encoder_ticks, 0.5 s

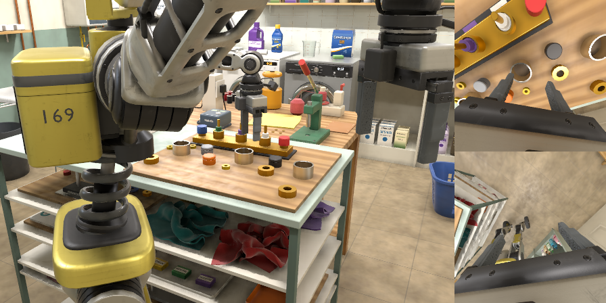R joints -9 124 21 117 -55 84 -146, 342 -317 315, 0 0 -100, 0 -100 0, 110. L joints 76 70 -83 100 84 -84 35, 424 369 109, 0 1 -100, 8 -100 -1, 66. Torso joints 482. Base. Camera -26 -730 482, 31 89 -34, 95 -33 0
1949,3460,2292,3380,1418,2999,390,110,2911,2845,1099,3189,3002,1088,2448,66,482,0,0,2048

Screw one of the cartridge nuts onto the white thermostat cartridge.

1950,3460,2292,3380,1419,3000,390,110,2876,2709,1059,3186,2947,1136,2820,66,482,0,0,2048
